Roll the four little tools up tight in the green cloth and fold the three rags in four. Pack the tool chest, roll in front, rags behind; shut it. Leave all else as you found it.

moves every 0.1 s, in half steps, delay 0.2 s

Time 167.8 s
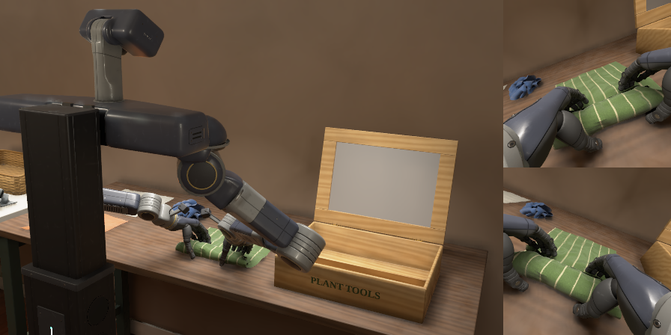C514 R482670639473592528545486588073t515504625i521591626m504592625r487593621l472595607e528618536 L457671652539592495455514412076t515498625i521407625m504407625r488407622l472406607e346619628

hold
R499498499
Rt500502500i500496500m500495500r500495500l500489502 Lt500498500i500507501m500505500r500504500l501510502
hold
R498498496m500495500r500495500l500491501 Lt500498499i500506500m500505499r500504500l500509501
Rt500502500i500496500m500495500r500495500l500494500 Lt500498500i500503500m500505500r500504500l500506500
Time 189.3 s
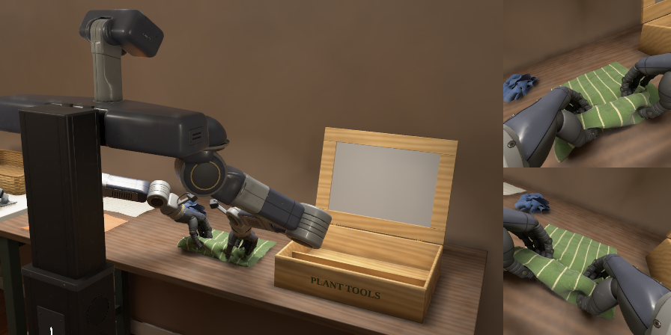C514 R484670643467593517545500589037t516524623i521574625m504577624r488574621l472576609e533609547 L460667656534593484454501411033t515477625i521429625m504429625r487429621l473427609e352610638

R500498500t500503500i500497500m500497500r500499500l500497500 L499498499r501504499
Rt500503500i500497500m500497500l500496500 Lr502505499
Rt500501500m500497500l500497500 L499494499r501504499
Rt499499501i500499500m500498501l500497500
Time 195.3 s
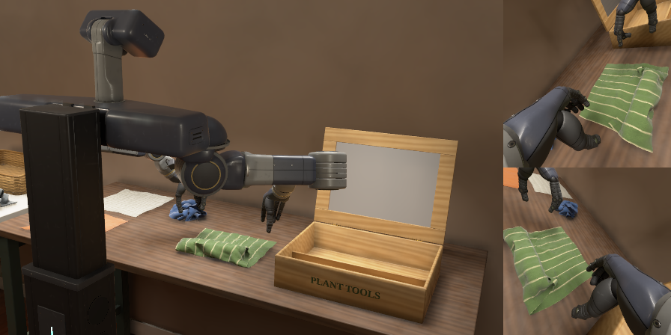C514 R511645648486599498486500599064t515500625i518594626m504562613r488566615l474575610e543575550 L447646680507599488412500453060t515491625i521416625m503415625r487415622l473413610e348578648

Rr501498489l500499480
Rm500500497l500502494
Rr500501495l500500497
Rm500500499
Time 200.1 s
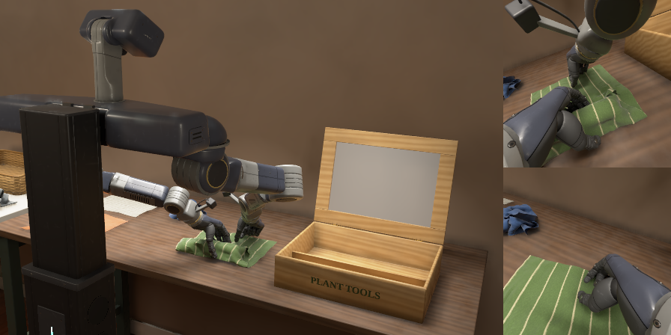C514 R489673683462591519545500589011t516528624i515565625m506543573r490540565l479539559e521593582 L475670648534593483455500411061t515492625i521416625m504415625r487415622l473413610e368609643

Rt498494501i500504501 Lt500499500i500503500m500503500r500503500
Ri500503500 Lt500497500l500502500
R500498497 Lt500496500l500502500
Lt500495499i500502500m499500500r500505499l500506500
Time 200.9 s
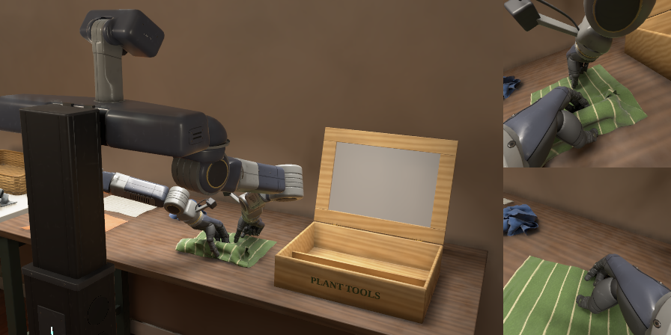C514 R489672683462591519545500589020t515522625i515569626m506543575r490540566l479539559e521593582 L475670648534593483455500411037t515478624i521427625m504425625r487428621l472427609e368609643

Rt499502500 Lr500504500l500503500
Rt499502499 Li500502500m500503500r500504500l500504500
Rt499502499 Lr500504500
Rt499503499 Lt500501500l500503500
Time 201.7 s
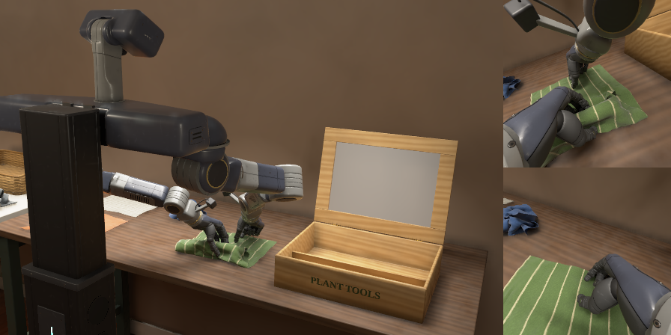C514 R489672683462591518545501589017t514524624i515568626m506543574r490540566l479539559e521593583 L475670648534593483455500411030t515476624i521432625m504430625r487434622l473434609e368609643

hold
hold
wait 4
R500502497
R500504497t500500499
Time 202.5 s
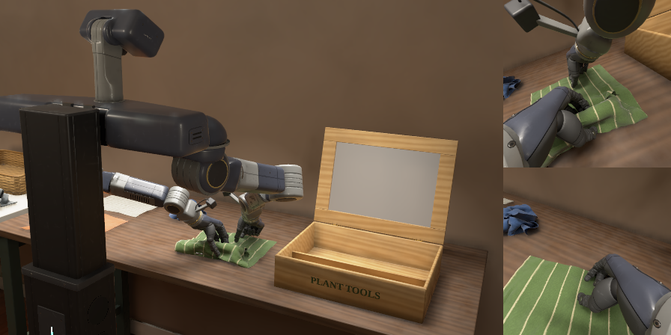C514 R489672683462591519545500589015t515527624i515568626m506543574r490540566l479539559e521593583 L475670648534593483455500411030t516476624i521432625m504430625r487435622l473434609e368609643

hold
R497504497
R497504497t500499501 L498500496
Rt500499501 L497500494
Rt500501500i500497499m500500499 L496500493
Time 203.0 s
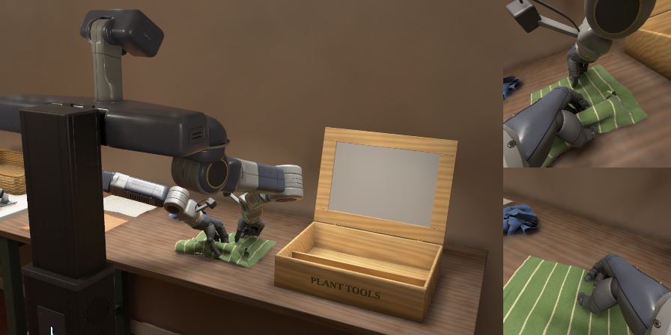C514 R489673683462591519545500589014t515527624i515568625m506543574r490540566l479539559e521593582 L475670648534593483455500411030t515476624i521432625m504430625r487435622l473434609e368609643

Rt500505499i500492498m500500497r500500498l500500498 L496500493
Rt500503499i500494499r500500497 L497500492
Rt500501500i500499500m500500497l501500497 L497500492
Rt499497501i499506501m500500502r500500502l500500502
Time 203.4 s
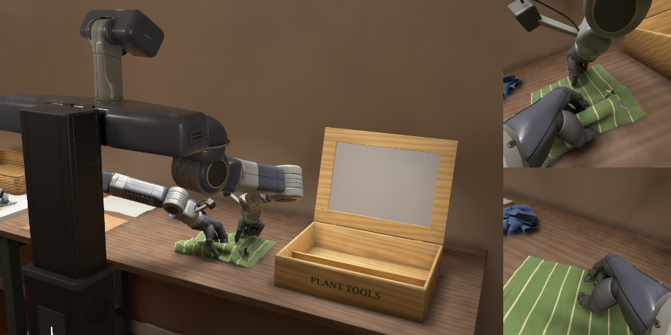C514 R489673683462591519545500589012t515527624i515564624m506543573r490540565l479539559e521593582 L474670647534593483455500411030t515476624i521432625m504430625r487435622l473434609e368610643

Rt499496501r500500502l500500502 L497498494
Rt499495501r500500502 L497498492
Rt499495501i500503501r500500501 L497500492
Ri500503501 L496500493
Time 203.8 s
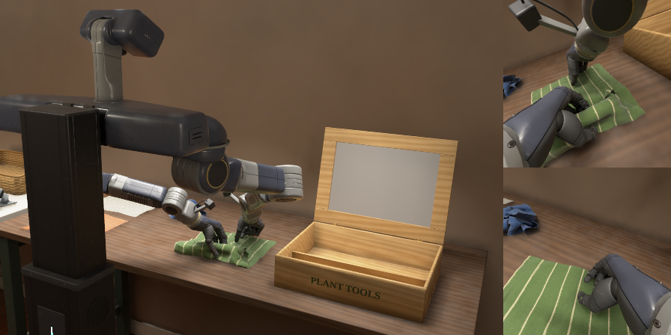C514 R489673683462591519545500589011t516529624i515565625m507543572r490540565l479539558e520593583 L474670646534593483455500411030t515476624i521432625m504430625r487435622l473434609e367610642

Rt499495501i500503501 L496500493
Rt498495501i499503501 L497500492
Ri499503501 L496500493
Rt498495501 L496500493
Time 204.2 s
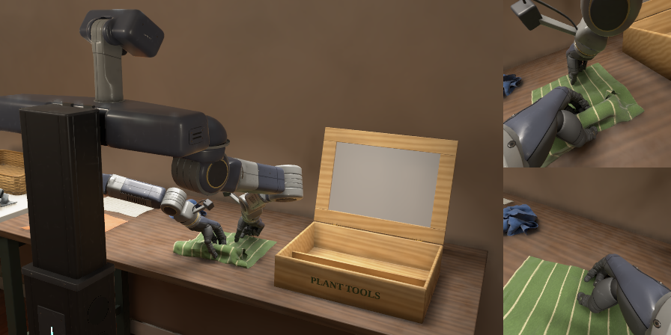C514 R489673683462591519545500589014t516527624i515567625m507543574r490540566l478539559e520593583 L473670644534593483455500411030t515476624i521432625m504430625r487435622l473434609e366611642

L497498494
Ri499504500 L498498496
hold
Ri500503500
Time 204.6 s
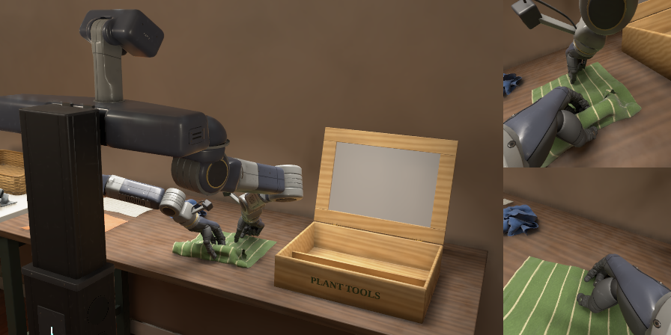C514 R489672683462591519545500589015t515525625i515567626m507543574r490540566l478539559e521593582 L472670643534593483455500411030t515476624i521432625m504430625r487434622l473434609e366611641

Rt498497500i500502500
hold
Ri500501500 L498500496t500501500i500499500m500499500r500499500l500498500
Ri500500499 L497500494t500503500i500496500m500497500r500494500l500493500
L496500493t500504500i500495500m500496500r500492499l500490500
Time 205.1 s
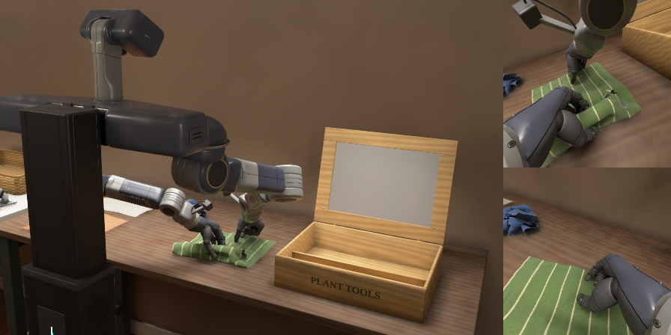C514 R489672683462591519545500589017t515525624i515570626m507543574r490540566l478539559e520593583 L472670643534593483455500411030t515476624i521432625m504430625r487434622l473434609e366611641

Ri500499500 L497498494r501493499
L498498493i500498500
Rt498498501i500498501 L498500493i500499500r500498500
L496500493
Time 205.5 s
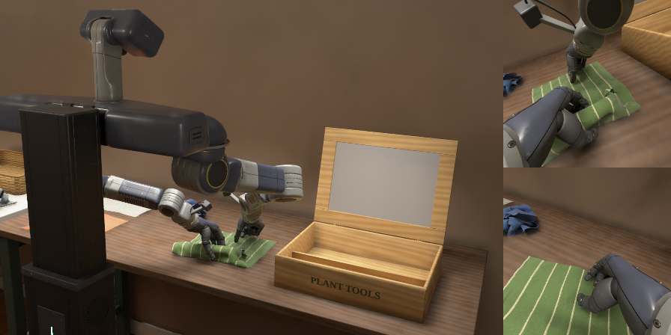C514 R489672683462591519545500589017t515525624i515569625m507543574r490540566l478539559e520593583 L472670642534593483455500411038t515480624i521427625m504426625r488426621l473424609e365612641

Rt497498500 L496500493
L497500494
Ri500499499 L498498493
L498498493e502494504
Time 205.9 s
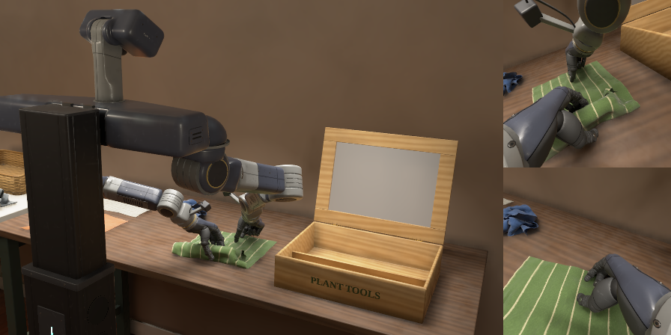C514 R489672683462591519545500589016t515525625i515568626m507543574r490540566l478539559e520593583 L471670640534593483455500411039t515480624i521426625m504426625r487425621l473424609e365612640

Rt497499500 L497500494
hold
hold
Ri500501500
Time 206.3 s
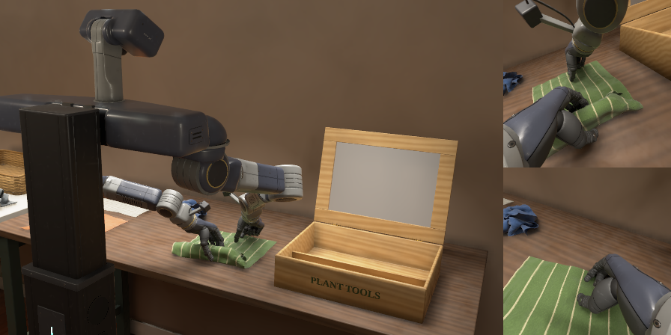C514 R489672683462591519545500589015t515525624i515567625m507543574r490540566l478539559e520593583 L471670640534593483455500411039t515481624i521426625m504426625r487425621l473424609e365612641

hold
Lt500504500i500495500m500496500r500496500l500495500
Lt500508500i500492500m500492500r500492500l500494500
Ll500495500
L500498497i500496500l500496500
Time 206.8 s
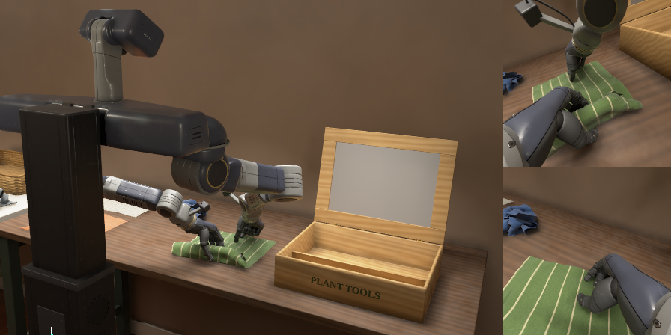C514 R489672683462591519545500589015t515525624i515568625m507543574r490540566l478539559e520593583 L471670640534593483455500411044t515482624i521424625m504424625r487423621l473421609e365612641

Ll500497500
hold
hold
Rt498499501 L499500499
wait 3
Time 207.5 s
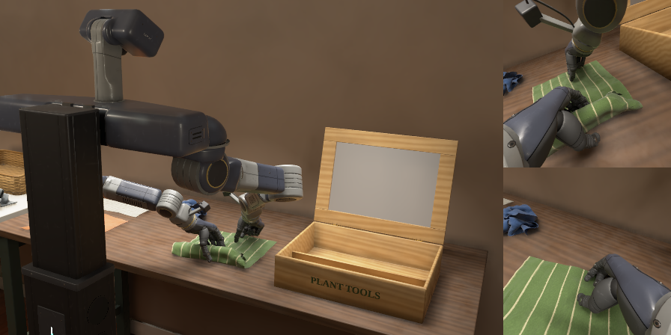C514 R489672683462591519545500589015t515526625i515568625m507543574r490540566l478539559e520593583 L471670639534593483455500411055t515488624i521418625m504418625r487417621l473415609e365612641

hold
hold
Rt497499500
hold
L499500501
Rt497499499
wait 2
R501494496 L500484497
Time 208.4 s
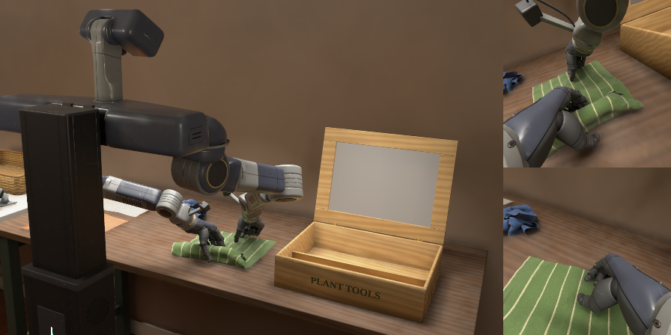C514 R489672683462591519545501589015t515526624i515568625m507543574r490540566l478539559e520593583 L471670640534593483455500411055t515488624i521418625m504418625r487417621l473415609e365612641

R505480494t498499500 L500468497
R510462493 L499452499
R511454485t502500500 L496444502e499468518
R516452477501492496500 L490444510501504501500
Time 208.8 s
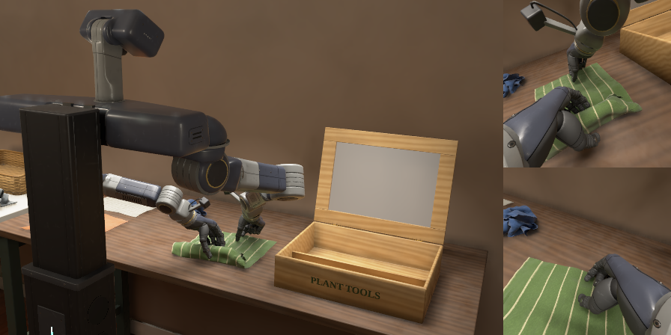C514 R490670683462591518545501589016t513525624i515568625m507543574r490540566l478539559e521592582 L471666640534593483455500411055t515488624i521418625m504418625r487417621l473415609e364611641

R520458467500484492500e530462479 L484450523503510503500
R526466458497480489500e530460476 L476464540506518505500
R525470452497478489500e530466471 L468476552506522508500
R524472451498476487500 L462482558507524510500
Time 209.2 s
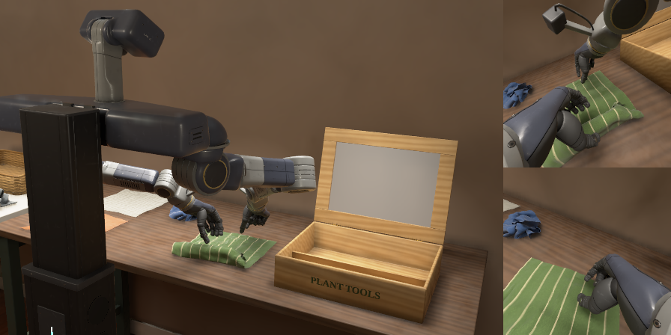C514 R494661677465592516538499592016t514525624i515568625m507543574r490540566l478539559e528585577 L468654644531593483450501413055t515488624i521418625m504418625r487417621l473415609e362603645

R525472450497476486500 L461482559507526510500
R527470451497476486500 L461484559507524510500
R527470451498476487500 L461484559509524508500e480430506
R527472451498476487500 L461484559509524508500e487430505
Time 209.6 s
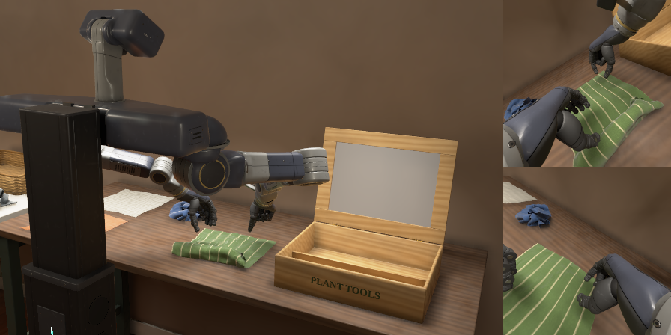C514 R500656668471595509523498597016t514525624i515568625m507543574r490540566l478539559e535578569 L461651655522596483437501423055t515488624i521418625m504418625r487417621l473415609e355588649

R525472452497478489500 L462482558509524508500
R524474457497480489500 L466484553506522508500
R520480461498482490500 L470486546504520507500
R513484471500486492500 L477490533504516504500
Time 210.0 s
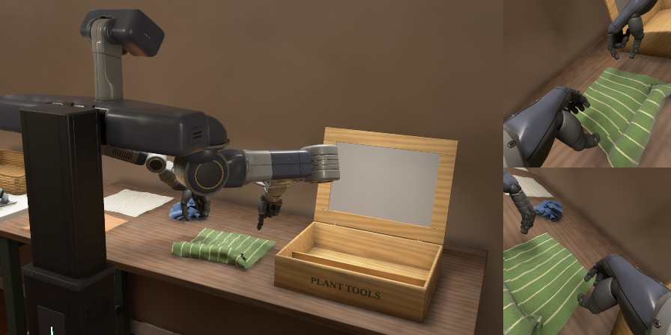C514 R507649657480598503504498600016t514525624i515568625m507543574r490540566l478539559e540574560 L452647670512598487422501437055t515488624i521418625m504418625r487417621l473415609e351574649

R508488480498490493500e504490490 L484492520503510503500
R505492489e501492499 L492496509501506501500
hold
hold
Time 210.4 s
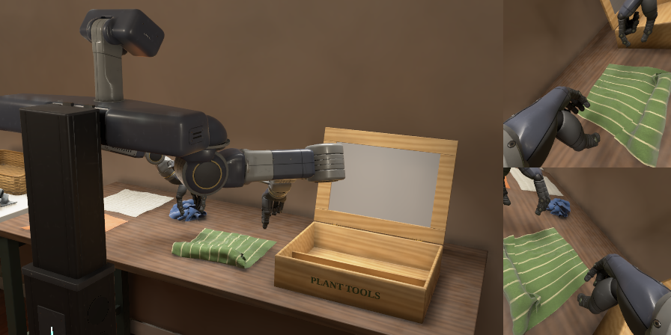C514 R510646651486599500495499600016t515525624i515568625m507543574r490540566l478539559e542571554 L447645677508599488417500445055t515488624i521418625m504418625r487417621l473415609e349572649

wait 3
Lt500501500i500498500
Lt500506501i499493501m500510497r500506499l500502500
Lt500514501i497486501m501529480r501526488l502518499
Lt500519500i495481499m502536461r502538469l506539485
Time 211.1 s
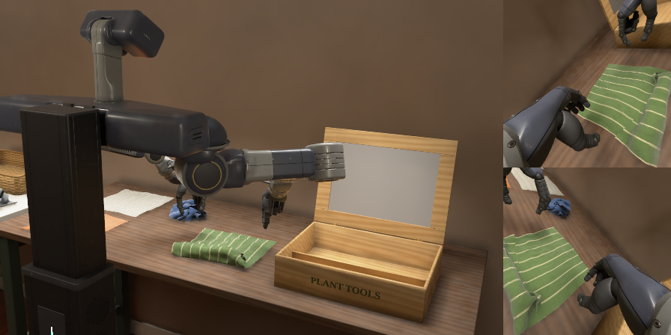C514 R510646651486599500495500600016t515525624i515568625m507543574r490540566l478539559e542571554 L447646677508599488416500446056t515489624i521418625m504418625r487417621l473415609e348573649

Lt500517498i495485497m502526459r503534455l506542464
Lm501510474r501516459l502525456
Li499496499r501504476l500506468
Lm500500494r500500491l501500487
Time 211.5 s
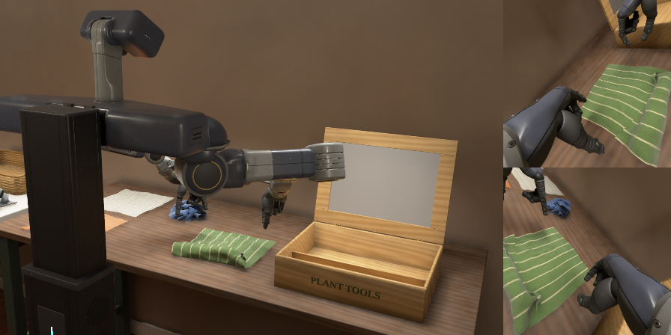C514 R510646651486599500495500600016t515525624i515568625m507543574r490540566l478539559e542571554 L447646677508599488416500446066t515508624i516398625m506455588r489456591l478454594e348573649

Lt500501500l501500498
Lr500500499l501500498
hold
R499502501501496499500 L500500500503502500500t500488502i500514502l500500497
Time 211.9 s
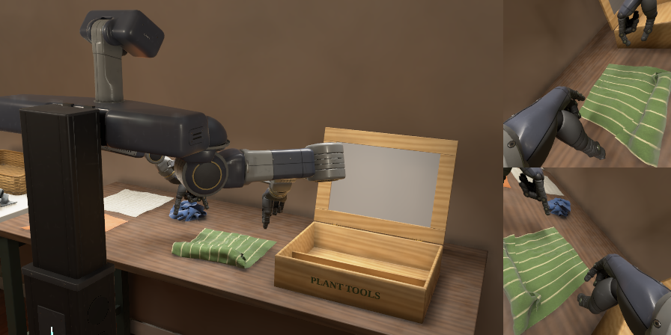C514 R510646651486599500495500600016t515525624i515568625m507543574r490540566l478539559e542571554 L447646677508599488416500446072t515512623i515394624m506456576r490460567l479461563e348573649

R500504506503492497500 L502504504507508501500i500517502e510500504
R500508511505486494500 L506510508510514501500t500488501i500515501
R501512517507480490500 L509512514513520501500t500490500i500511500
R499516521508476488500 L510516515514524502500t500491500i500511500
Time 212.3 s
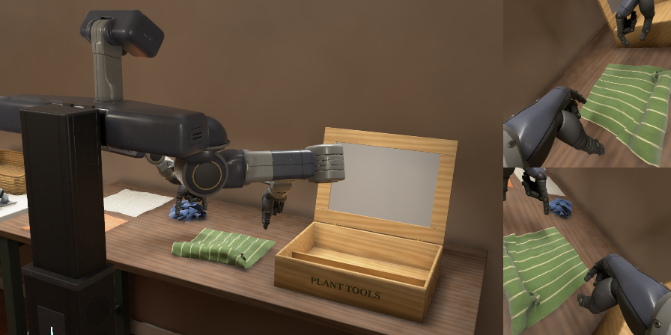C514 R510646652487599500492499600016t515525624i515568625m507543574r490540566l478539559e542572554 L448646678507599490415501448057t515503625i515406626m506456575r490460566l478461560e349573649

R499516524509472487500 L512516517516526501500t500490500i500511500
R502516524509472487500 L512518517516528501500t500491500i500511500
R502516524511472485500 L510516518518528501500t500491500i500512500
R502518524511472485500 L510516518518528501500t500491500i500506500
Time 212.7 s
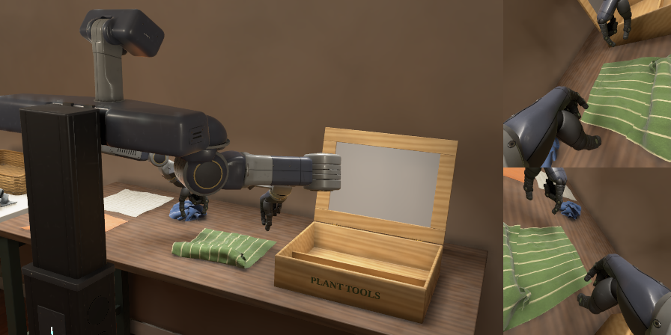C514 R511650657495600504474495596016t515525624i515568625m507543574r490540566l478539559e540579557 L450650682506600499407505463038t515492625i515420626m506456575r490460566l478461559e351578649

R501518523509472484500e485526522 L512518519518528501500t500491500i500505500
R501516523509472484500 L512518519517528502500t500497500
R501516525511470485500 L510518518517530502500t500496499i500508499m500500499r500500499e524528501
R502518524509470487500 L510518518518530501500t500496500i499501500r500499500
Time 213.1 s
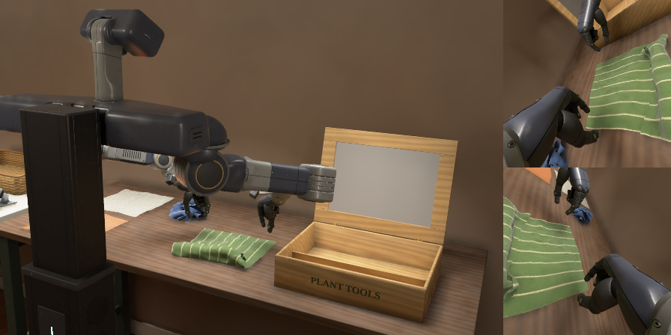C514 R512654662504599511454492588016t515525624i515568625m507543574r490540566l478539559e538586561 L453654687506599511401508485022t515481625i516430626m506457575r490460566l478461559e355586649

R502518524509472487500 L510518518518528501500t500494499i500504499
R502516524511472485500 L510518518517528502500t500497500i500497500
R504516523511472485500 L510518518517528502500i500498500
R504518523509470484500 L510516518517528499500
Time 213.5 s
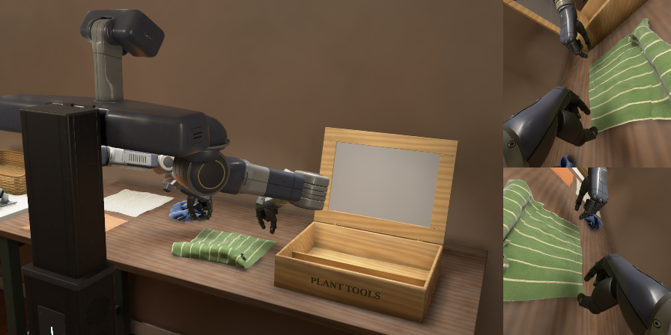C514 R513658669511597520435492576016t515525624i515568625m507543574r490540566l478539559e533593565 L456658692509597522401507507015t515476625i515434625m506457574r490460566l478461559e359592649

R502518524509470484500 L510516518518530501500r500501500
R501516523509474487500 L510516518517528502500
R502514518508476488500 L510514515516524501500
R502512513507480490500 L507512512511518500500
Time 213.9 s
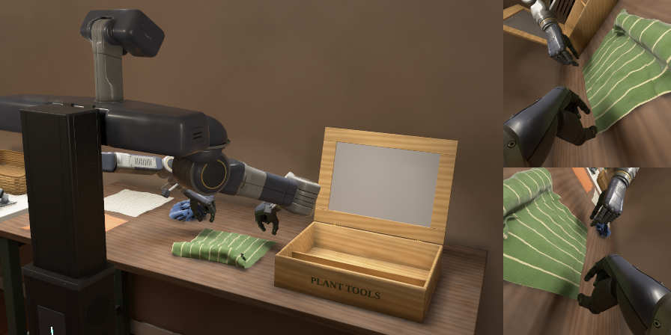C514 R514661674516595528421495561016t515525624i515568625m507543574r490540566l478539559e528598571 L458661696513594530404505526015t515475624i515433625m506457574r490459566l478461559e365598648

R500508508507486493500 L503508508508514500500
R500502506504492496500 L502504504507510501500
hold
L500498497
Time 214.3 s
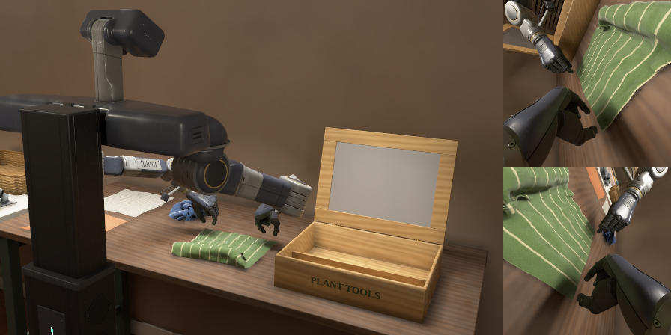C514 R515665679518591537411499546016t515525624i515568625m507543574r490540566l478539559e524600576 L460665700518591537410500543015t515475624i515433625m506457574r490460566l478461559e370601648

hold
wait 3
L498496496
hold
hold
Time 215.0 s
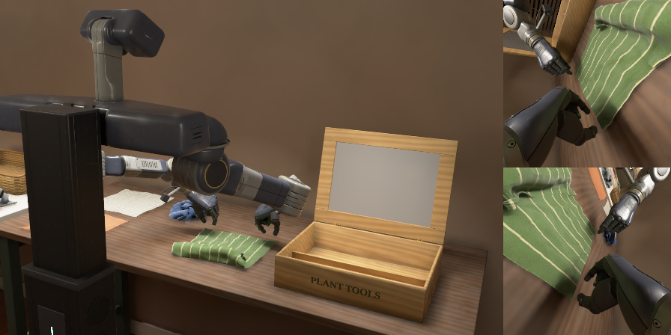C514 R515665679519591538411500545016t515525624i515568625m507543574r490540566l478539559e523600576 L461665701519590538411499545015t515475624i515433625m506457574r490460566l478461559e371601648

hold
R499504499 L501502499
R499508499 L501508499e511498502
R499512499 L501512499
R500514500 L500514500
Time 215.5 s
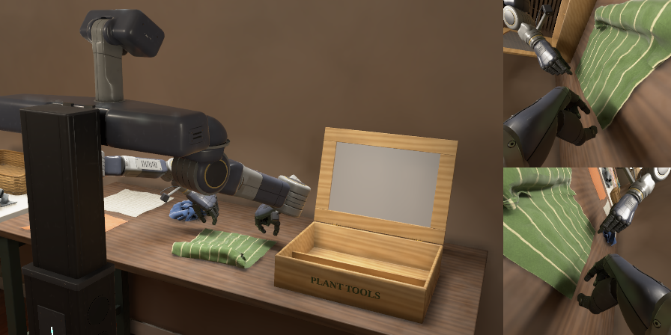C514 R515665679519591538411500545016t515525624i515568625m507543574r490540566l478539559e523600576 L461665701519590539411499545015t515475624i515433625m506457574r490460566l478461559e371601648

R500518500 L503518500
R501518499 L503520500
R500518500 L503518497
R500514500 L501514499
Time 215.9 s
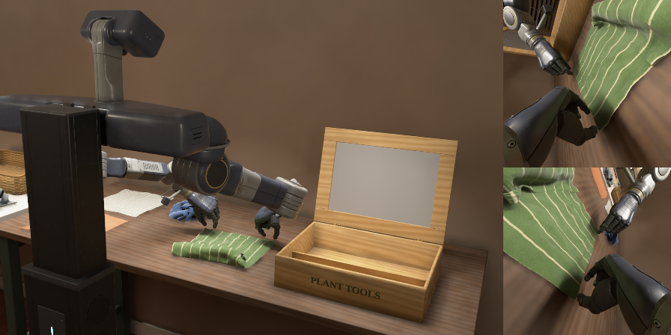C514 R515669680519591538411500545016t515525624i515568625m507543574r490540566l478539559e521602578 L461669701519590538411499545015t515475624i515433625m506457574r490460566l478461559e373602647

R499510499 L501510499
R499506499 L501506499
hold
hold
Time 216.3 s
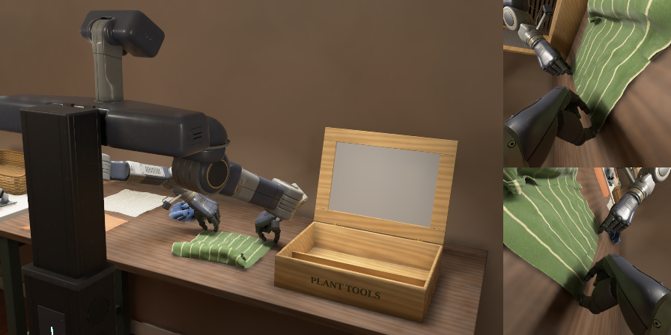C514 R515673680518591538411499545016t514525624i515568625m507543574r490540566l478539559e518603579 L462672701519590538411499545015t515475624i515433625m506457574r490460566l478461559e375603647

R497502497t501501501i499501501 L500500497t500495500i500504500
R496502499e496494507 L503500497
R496502499e495494509 L504500496t500495500i500505500
R494502500 L504500496t500495500i500505500
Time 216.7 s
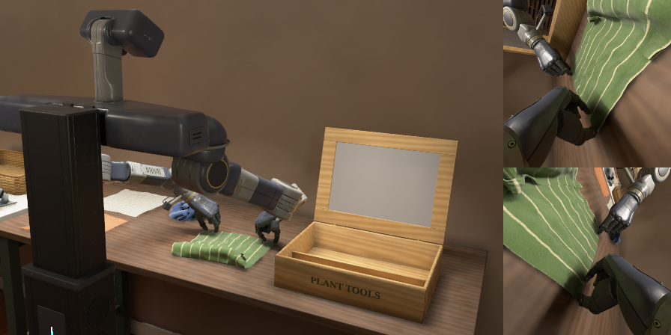C514 R515673681518591538411499545016t514525624i515567625m507543574r490540566l478539559e518603580 L462673701519590538411499545015t515474624i515433625m506457574r490460566l478461559e376604647

R492502500t502503500 L504500496t500495500i500505500
L503500497t500495500i501505500
R493502499t502504499 L503500497t500495500i501505500
R492502500 L503500497t500495500i501506500
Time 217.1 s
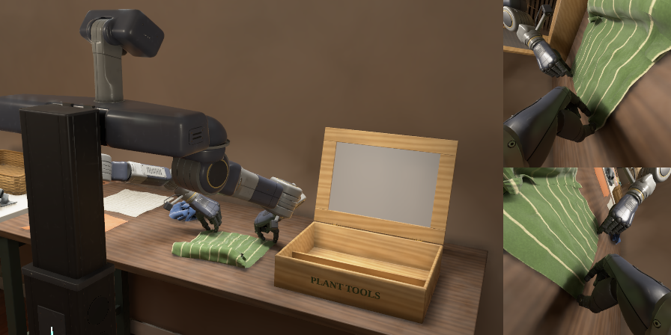C514 R514672681519591538411500545017t514524625i515568626m507543574r490540566l478539559e518602580 L463673700519590538411499545004t515467625i515439626m506457574r490460566l478461559e376604647

R492502500t503503499i500499500 L504500496t500495500i501506500
R492502500 L504502496t500495500i501506500
Lt500495500i501507499
Ri500501500 Lt500493499i501507498
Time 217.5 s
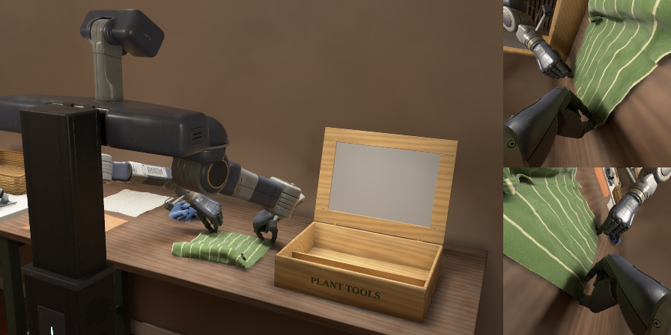C514 R513672682519591538411500545014t515527624i515567626m507543574r490540566l478539559e517602581 L464672700519590539411499545000t515461625i516444626m506457574r490460566l478461559e377604647

Lt500494499i500504499
Ri500502500 Lt501490496i502511496r500499499
Lt501483494i503517494m500500497r500500497l501500497
Lt502479491i504522491
Lm500500497r500500497
